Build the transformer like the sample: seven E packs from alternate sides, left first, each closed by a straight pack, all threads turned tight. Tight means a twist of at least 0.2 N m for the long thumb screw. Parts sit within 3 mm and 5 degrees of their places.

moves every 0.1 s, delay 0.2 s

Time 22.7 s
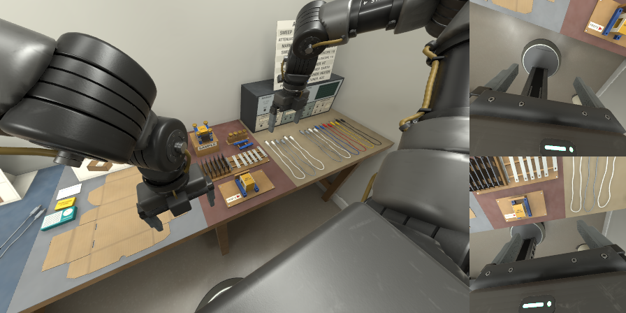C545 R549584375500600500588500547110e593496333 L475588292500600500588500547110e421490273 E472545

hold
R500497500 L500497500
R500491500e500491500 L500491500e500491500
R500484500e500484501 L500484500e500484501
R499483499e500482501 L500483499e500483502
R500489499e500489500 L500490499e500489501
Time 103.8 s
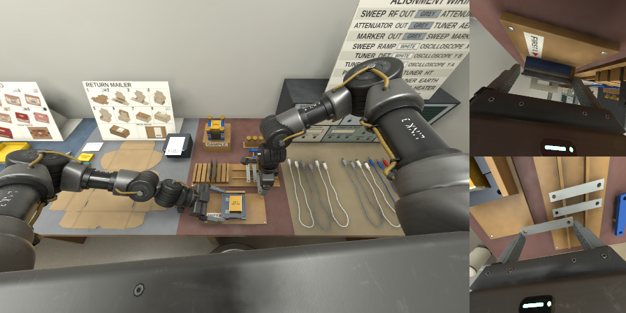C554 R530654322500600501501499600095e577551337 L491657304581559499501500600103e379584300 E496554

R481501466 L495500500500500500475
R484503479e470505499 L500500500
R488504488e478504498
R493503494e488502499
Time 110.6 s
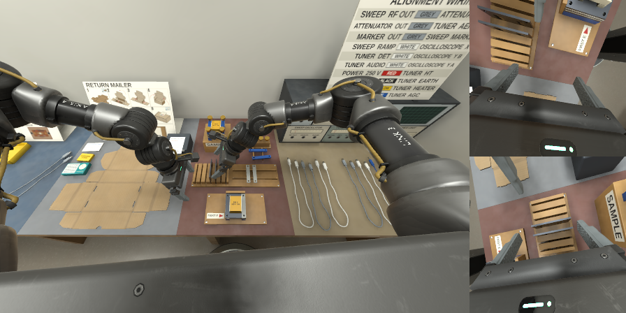C554 R480642344444583500500500600110e577563336 L459640319521598500499500400110e391540316 E496554

Re501500500
hold
R500502500
R500509500
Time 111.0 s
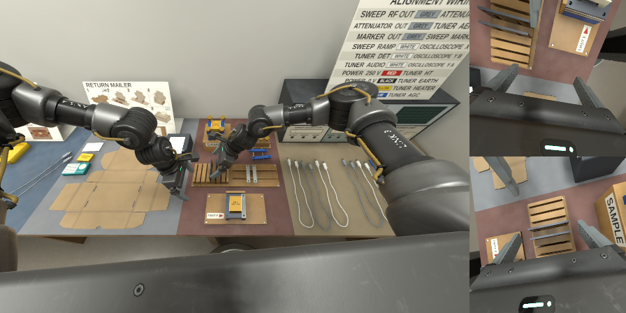C554 R479643344443582500500500600110e577563337 L459639319521598500499500400110e391540316 E496554

R500517500
R500518499
R500515500500500500474
R500508500
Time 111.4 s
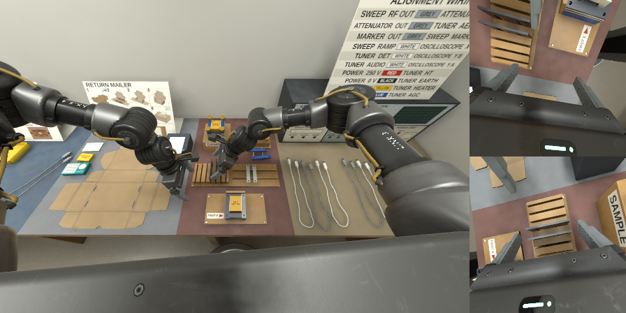C554 R479648344443582500500500600110e576567336 L459639319521598500499500400110e391540316 E496554

hold
hold
R500498500
R500491500
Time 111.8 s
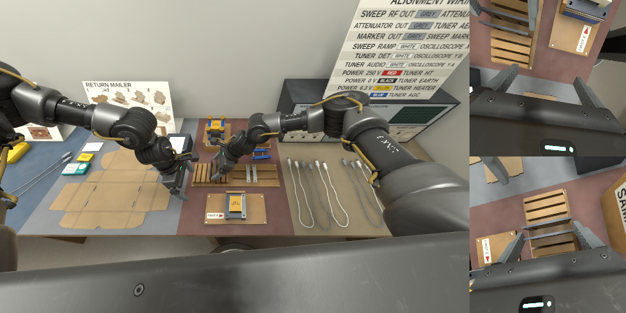C554 R479651344443582500500500600095e576569336 L459639319521598500499500400110e391540316 E496554

R500481500
R500471500
R503467498501498500500e505474503
R514470492508488501500
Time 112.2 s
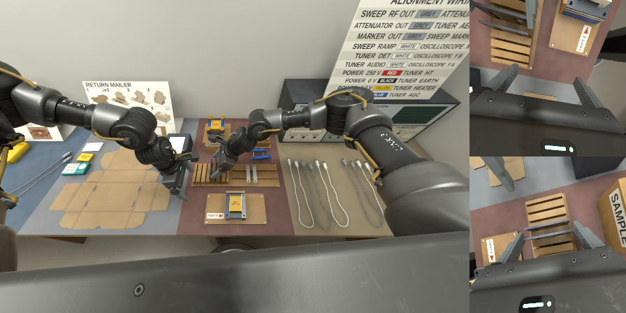C554 R480644344443582500500500600095e577564336 L459639319521598500499500400110e391540316 E496554

R529479486517477503500
R544486483524468505500
R553492483528463505500
R557496485530462505500e561494479
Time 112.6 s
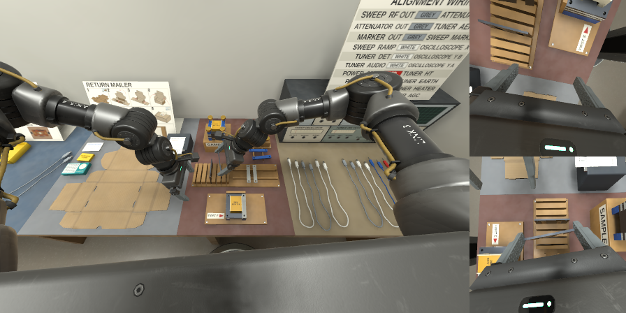C554 R491635340440580501472477593095e591556335 L459640319521598500499500400110e392540316 E496554

R558499486531462505500e563496473
R557500486532462505500e561499468
R555501486533463505500e557500464 L501500500
R549503484534463506500e549502464 L510500504500500501500
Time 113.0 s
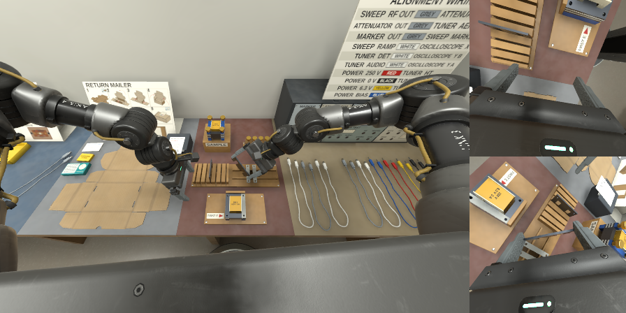C554 R515634333433575501434441547095e617554324 L459639319521598500499500400110e391540316 E496554

R541506480536463506500 L520501509500500503500
R530509477537464505500 L535502515500500504500
R520511474538465505500 L548502522500500505500e561497523
R509514470538465505500 L554503524500500506500e570498521
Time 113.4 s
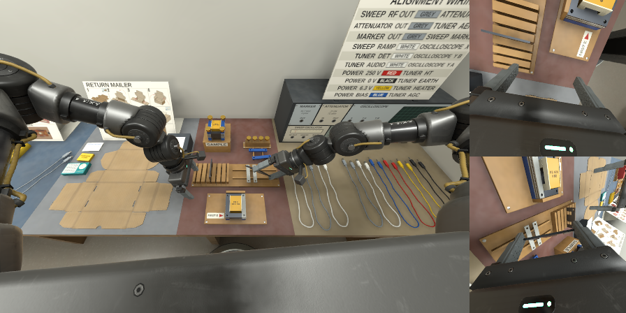C554 R532636325427569501433430475095e635556309 L467640323518598500499500400110e402540321 E496554

R503516468539466506500e514526479 L556503525501500506500e572500516
R498517468539468506500 L556503525501500506500e571501509
R496518469539470505500 L556504525501500505500e570504504
R492521474534474505500 L554506524501500505500
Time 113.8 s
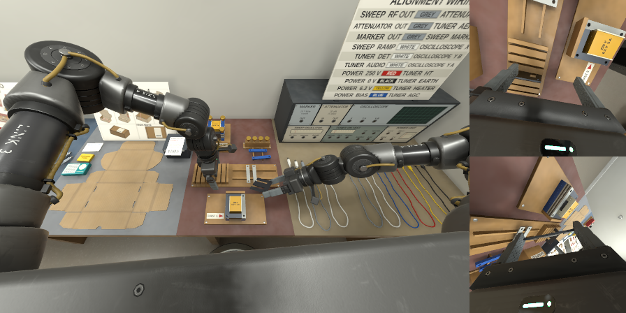C554 R534643312422562501466459415095e641566300 L491641333509600500499500400110e432540328 E496554

R490525481527480504500 L550512523500500505500
R490524489517487502500 L538522518500500504500
R493517495510493501500 L526528512501500503500
R495509498505497501500 L513526507e522528495
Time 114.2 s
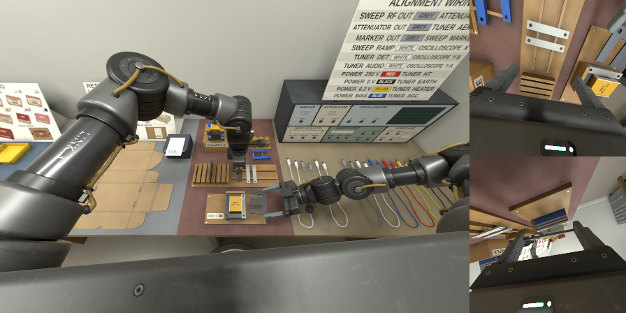C554 R530653304418558501496495400095e638576299 L511647342502600500499500400110e459547326 E496554

L504519503501500501500e509523497
L500510501e502511498
R499499500
R500500500500499500500
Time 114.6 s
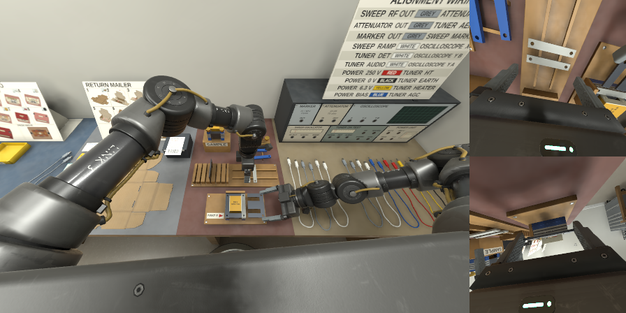C554 R529655303418557501499500400095e638578299 L516655344500600500499500400110e466555324 E496554

hold
hold
hold
hold
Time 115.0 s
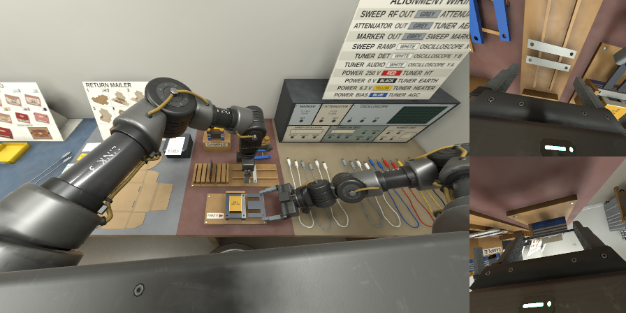C554 R529655303418557500500500400095e637578300 L516655344500600501499501400110e466555324 E496554

R499499499 L499500500
hold
L499500500
hold
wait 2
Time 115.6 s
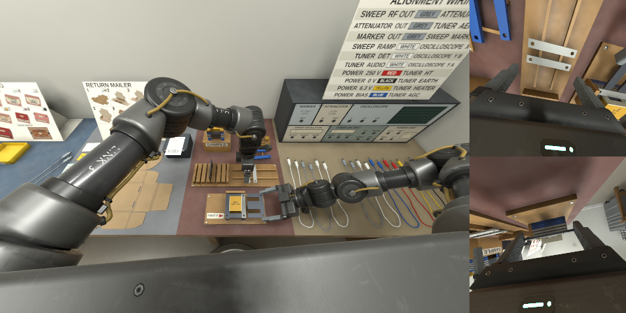C554 R529655303418557500500500400095e637578300 L515655344500600501499501400110e466555324 E496554

R494501500 L500509500
R488502500501500500500 L500518500
R487502501 L500520500e500521497
R490501502 L500515500500500500474
R491500501 L500509499
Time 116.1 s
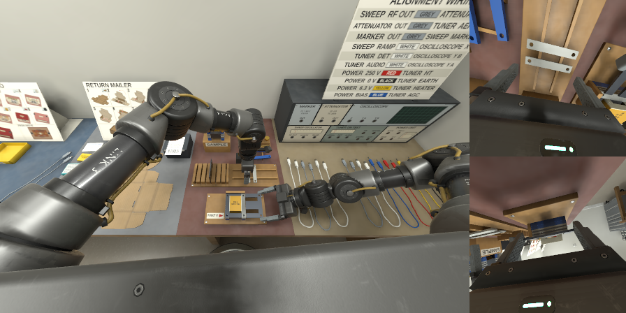C554 R526655303418557501500501400095e635580302 L515660344500600501499501400110e467560323 E496554

R490500500
R487500500
R484500500
R484500500e487505510
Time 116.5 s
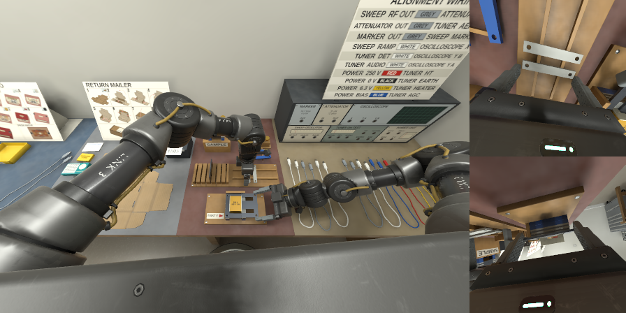C554 R522656304418557501500501400095e631582305 L515663344499600501499501400095e467562323 E496554

R486500499e488504509 L499498500
R491500500 L499490500
R496500500500500500510 L499479498
R499500500500500500508 L496465492
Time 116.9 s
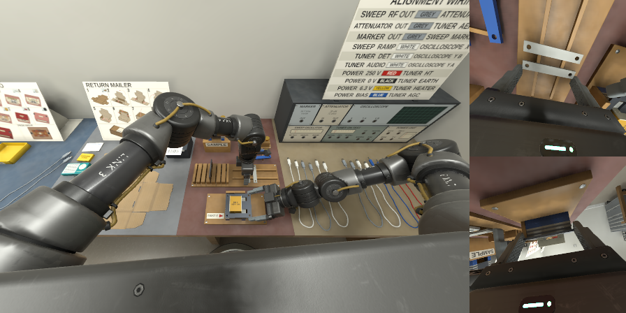C554 R516656303418557501500501400095e627584308 L515662344499600500499500400095e467561323 E496554

L490457484
L479466471
R501500499 L470483458
R508500500 L464495452
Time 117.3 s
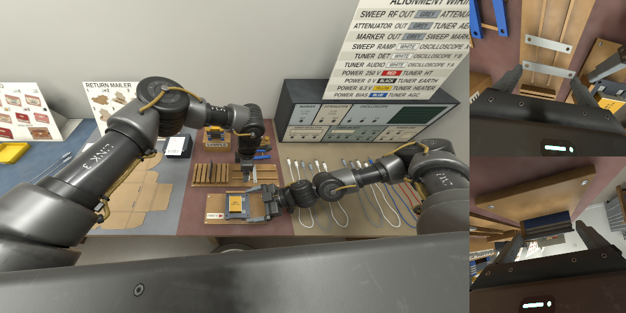C554 R515656304418557500500500400103e626584308 L512648340500600501499501400095e457551326 E496554

R515500500 L463500451e466499504
R513500500 L462502451e470502503
R505499499500500500475 L464504454e475504502
L469509460
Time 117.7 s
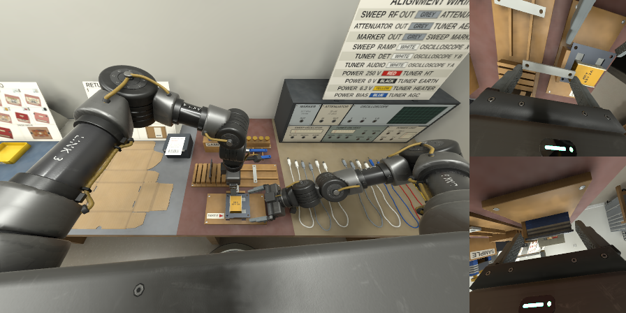C554 R519656304418558501499500400103e630582306 L498645320500600501499501400095e443550328 E496554

R499500500 L478514469
L490516481
L500516490
R498500500 L503510496
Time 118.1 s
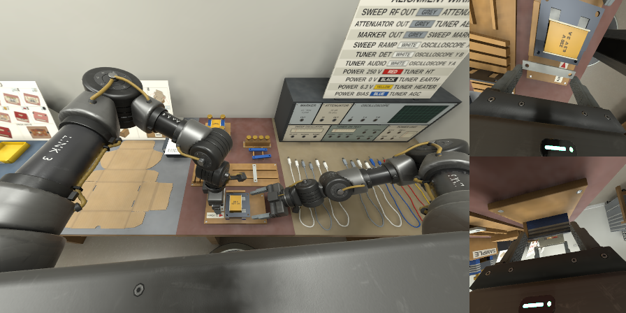C554 R520655304418558501499500400078e631582306 L487648305500600501499501400095e438554328 E496554

R494500500 L502505498
R491500500
R491500500 L499500500
R492500500
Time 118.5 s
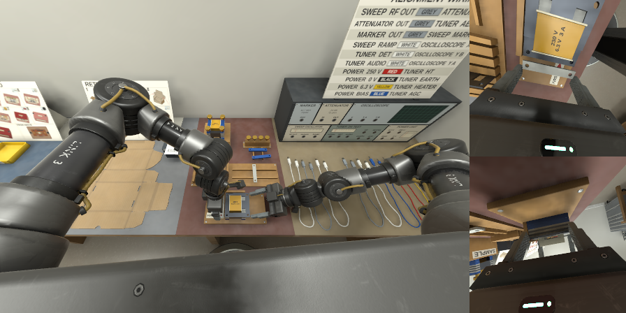C554 R518655304418557501500500400078e629583307 L487652303499600500499500400095e439557328 E496554

R494500499
R496500499
R497499500
Re497498501
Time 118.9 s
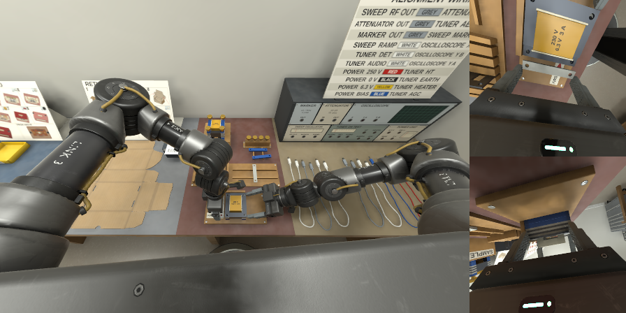C554 R515655304418558501500500400078e627584308 L487652303500600500499500400095e439557328 E496554

hold
R501500499
R503501499
R503500500
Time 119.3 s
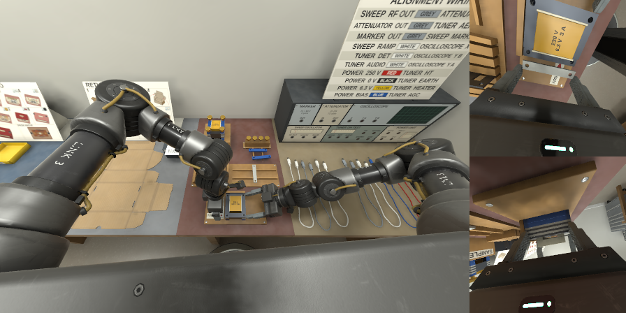C554 R515656304418557501500500400079e626584308 L487654303500600501499501400095e439558328 E496554

hold
hold
R500500500
hold
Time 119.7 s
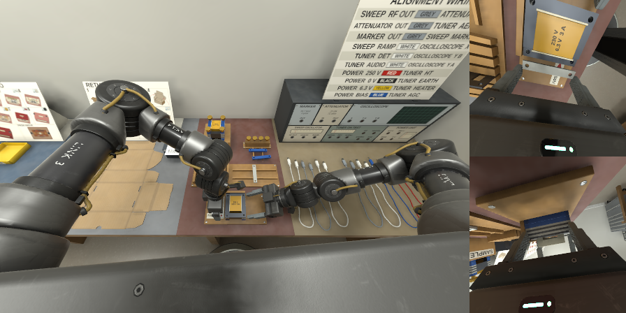C554 R516656304418558501500500400078e627584308 L487653303500600501499500400095e439558328 E496554

hold
hold
R501501500
hold
R500500500
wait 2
R508493500496504498500 L506501500500499500500
R517485500490508495532 L512503501
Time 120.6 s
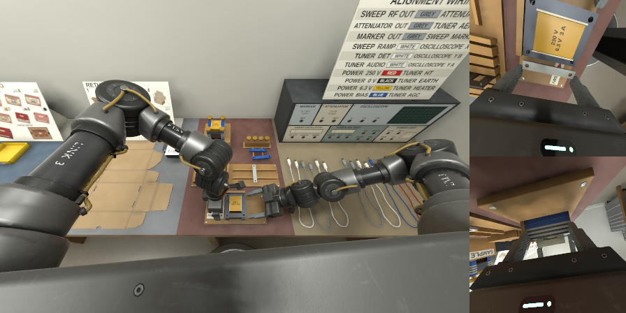C554 R516656304418558501500500400078e627584308 L487653303500600501499500400095e439558328 E496554

R528477503479517490500 L511503501
R534474507469526486500e514453504 L506502501
R532477512465533485500e506452508 L501502501
R527483515464537485500 L499502500501500499510
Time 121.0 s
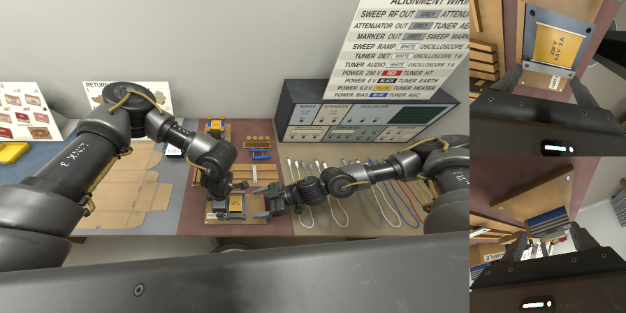C554 R524649305425566501480479404101e633571307 L490655304499600500500500400095e442559328 E496554

R523488517465541485500 L499501500501500499508
R521491518467543485500e492473512 L500500500500500500500
R517495520470545485500
R511498522472546485500 L499501500
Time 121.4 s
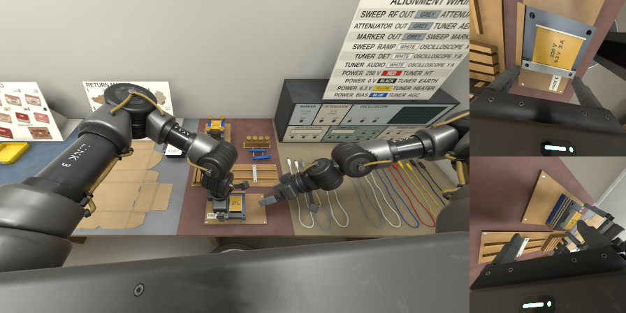C554 R536642311441581501430449450110e633556311 L491655304500600501500501400104e442560328 E496554

R503502525475548484500 L495506500
R496506527478548484500 L490510501
R490510530481549484500e447485533 L492511501500501500500
R487514531484550484500e440490532 L496510500500501500460
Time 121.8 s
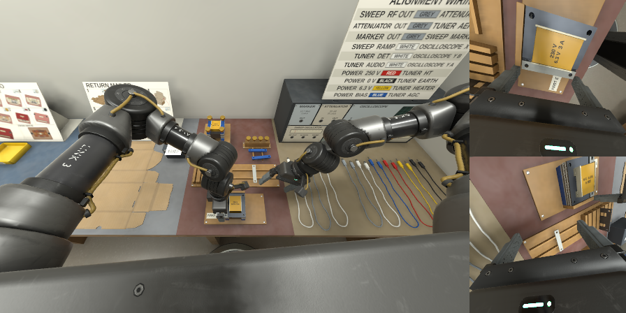C554 R539642320460592501411462526110e619548322 L489657304500600501500501400103e440562328 E496554

R486515532488551484500e438495528 L500505499500500500460
R486516531490551485500 L500501500500500500460
R486517528494546487500 L500500500500500500465
R488517524497538488500
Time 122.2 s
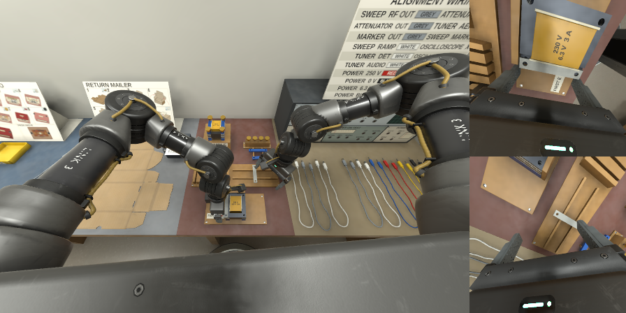C554 R535648334483599501449491586110e595547333 L488661304500600501499501400088e440564327 E496554

R491514518499527491500
R494510512500518495500 L501500499
R498505506500509498500 L505500499
R500501502 L509499499
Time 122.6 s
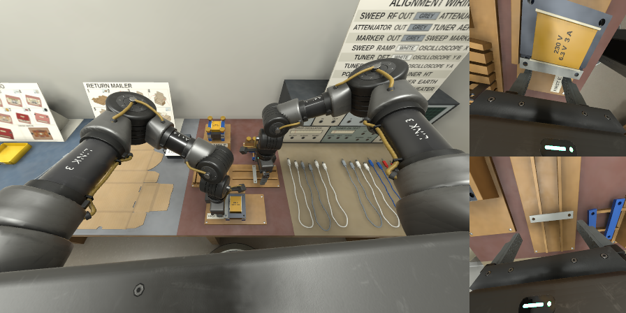C554 R530655343499600500496500600110e581552337 L488661304500600501499501400060e440564327 E496554

L508499500
L504500500
L501500500
hold
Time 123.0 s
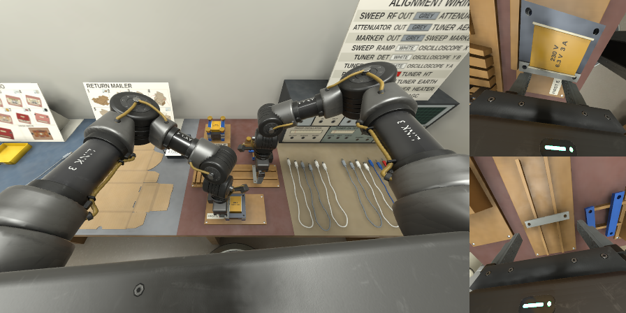C554 R529656344500600500501500600110e580553337 L491661304500600501499501400060e442565327 E496554

L498500500
L496500500
hold
hold
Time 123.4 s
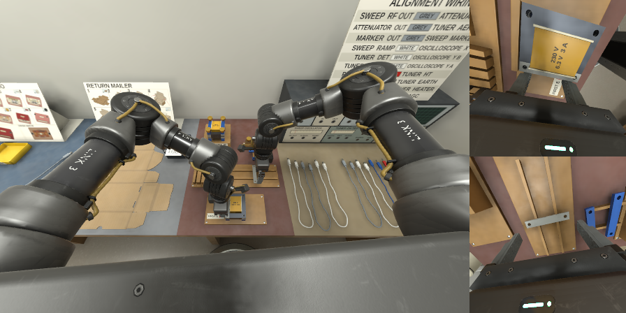C554 R530656344500600500501500600110e580553337 L490661304500600501499501400060e441565327 E496554

hold
hold
L497490501500500499500
L494479504500500496540
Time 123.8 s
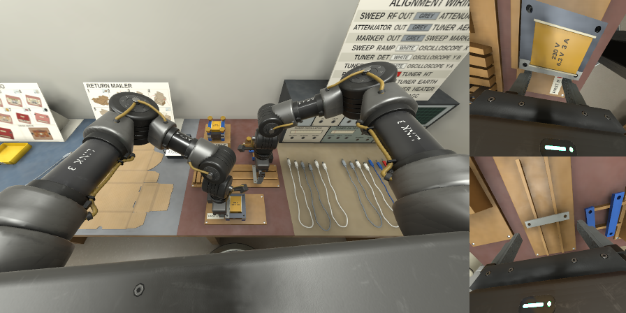C554 R530656344500600500501500600110e580553337 L490661304500600501499501400060e441565327 E496554

L490469514500500491540
L486465526500500486540
R499500500 L485470541499500482533
L485480551499500479500e418498480
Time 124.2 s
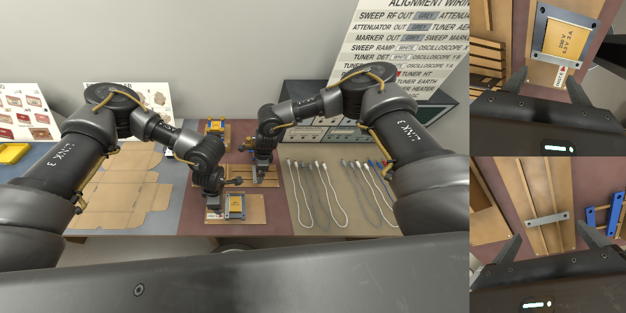C554 R529656344499600500501500600110e580553337 L486649310512599501499501400091e424557327 E496554

L486486555500500477500e428506475
Re497496501 L487487555501500477500
L489493547501500480500
L491501538500500484500
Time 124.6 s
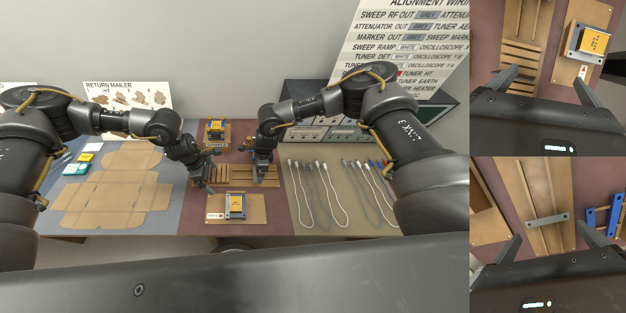C554 R530655344500600500501500600110e580552337 L480641332542591500499500400110e395557318 E496554

L494507525500500490500
L497509514501500494500
L499507506
hold
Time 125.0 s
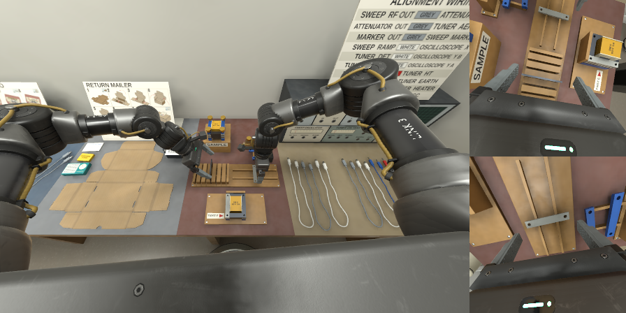C554 R530655344500600500501500600110e580551337 L477643344557582500499501400110e388563314 E496554

hold
hold
hold
hold
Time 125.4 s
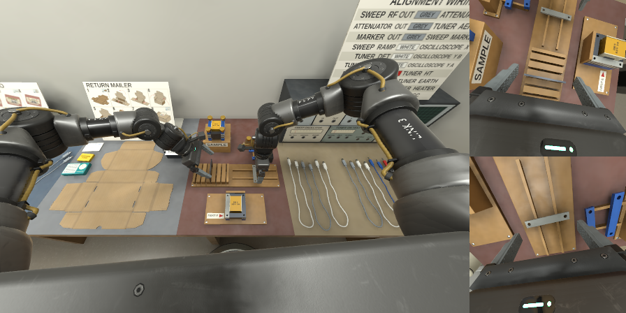C554 R530655344500600500501500600110e580551337 L477644344557582500499501400110e388564313 E496554

L501500500
hold
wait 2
L500509500499500500500
L500517500
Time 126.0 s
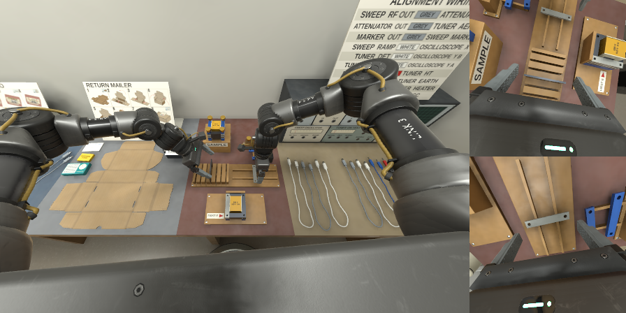C554 R530655344500600500501500600110e580551337 L477644344557582500499501400110e388564314 E496554

L500518500
L500513500500500500474
L501507499
hold
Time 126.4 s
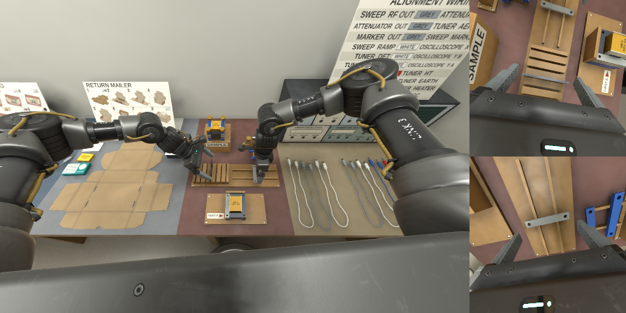C554 R530655344500600500501500600110e580551337 L477650345557582499499500400110e389568313 E496554

L500500500
hold
hold
L500498500
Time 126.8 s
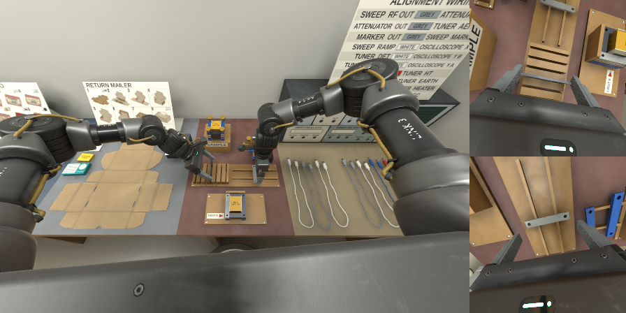C554 R530655344500600500501500600110e580551337 L478651344557582499499500400095e390568314 E496554

L500491500
L500482500
L500472500e495478501
L500466498502502500500e495477501
L496471493509512499500e488481495
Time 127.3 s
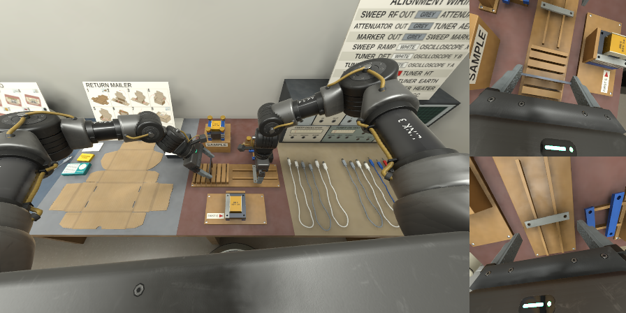C554 R530655344500600500501500600110e580551337 L477644344557582500499500400095e388563314 E496554

L492480487517524497500e483488490
L490488483524533495500e480492487
L491492483528537494500e480493486
L494496484530539494500
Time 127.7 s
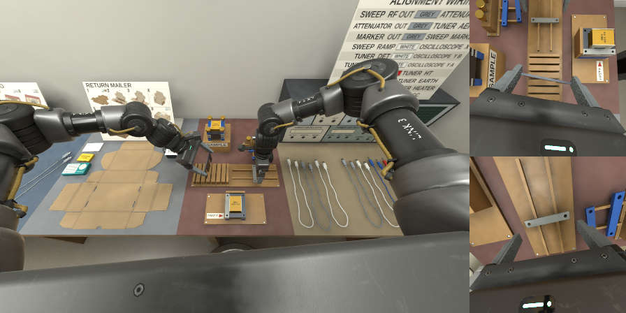C554 R530656344500600500501500600110e579551337 L475635340560580500470523407095e382558310 E496554

L496497485532539494500
L497500485533538495500
L497502484534537495500
L498504482535537494500
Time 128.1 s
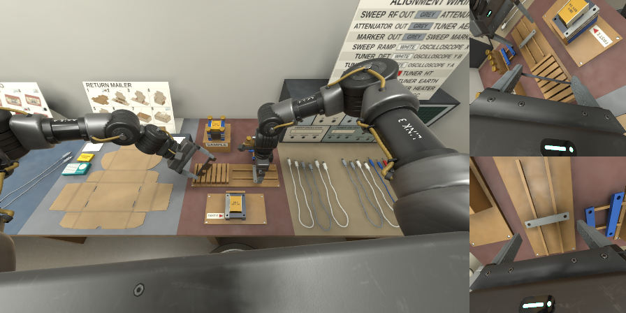C554 R530655344500600500501500600110e580551337 L473634333567575500433560457095e375557305 E496554

L499506480535536494500e489506489
L500508477536535494500e489505489
L501509475537534495500e491510489
L501512472538534495500e490514487
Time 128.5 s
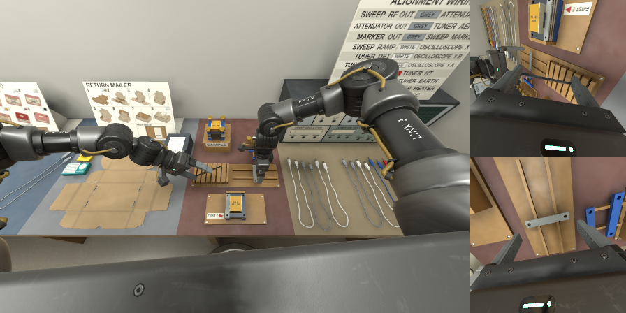C554 R530655344500600500501500600110e580551337 L472636325573569500434570529095e371559301 E496554

L502514469538533494500e491516487
L503515468538532494500e491519486
L504517470538530494500e494522487
L507522475533525495500
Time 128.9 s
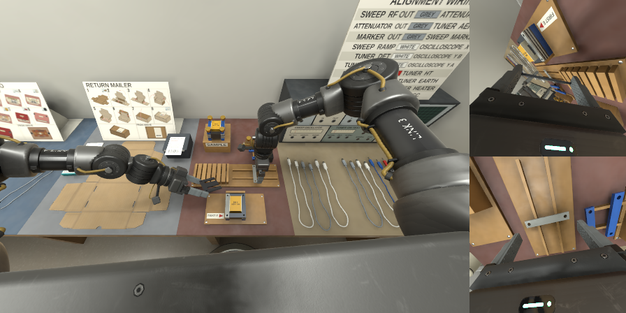C554 R530655344500600500501500600110e580551337 L473642312578562500468540586095e367566295 E496554

L510524481526519496500
L510522488518513498500
L507517495510507499500
L504509498504503499500
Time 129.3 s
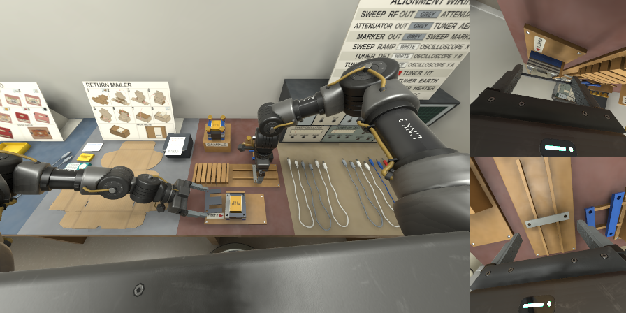C554 R530655344500600500501500600110e580551337 L477651304581558500497504600095e368576293 E496554

L502503499
L500500500501501500500
hold
hold
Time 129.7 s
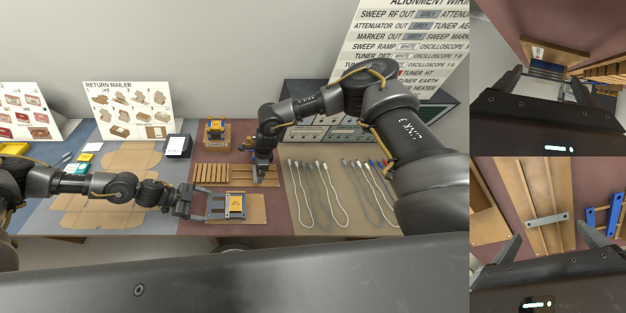C554 R530655344500600500501500600110e580551337 L478654304582558500501500600095e369578293 E496554

hold
R500510500 L505501500500499499500
R500519500 L510502500
R500520500 L511502501
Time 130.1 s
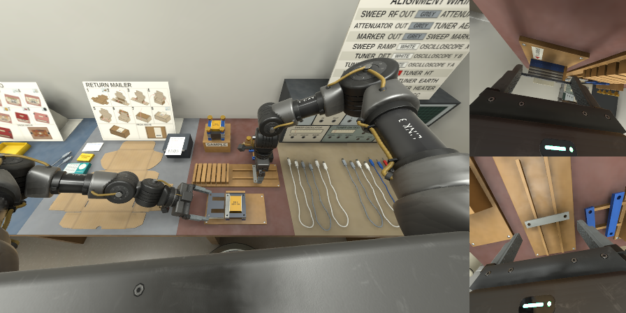C554 R530657344500600500501500600110e580552337 L478654304582557500500500600095e370579294 E496554

R500515501500500500474 L509502502
R500508501 L509501501
R500502499 L511500500
L515499500
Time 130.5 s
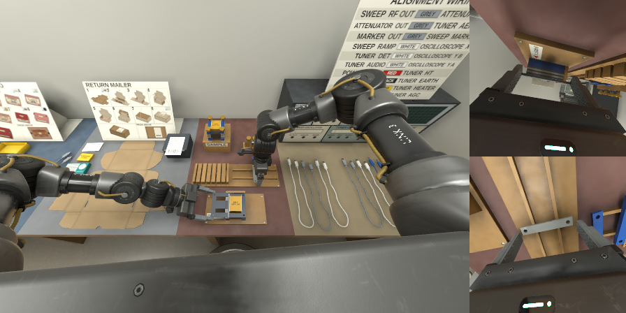C554 R530663344500600500501500600096e578557337 L482655304582557500500500600095e373581296 E496554

L518500500
L518500500e514504511
R500498500 L514500500
R500492500 L508500500
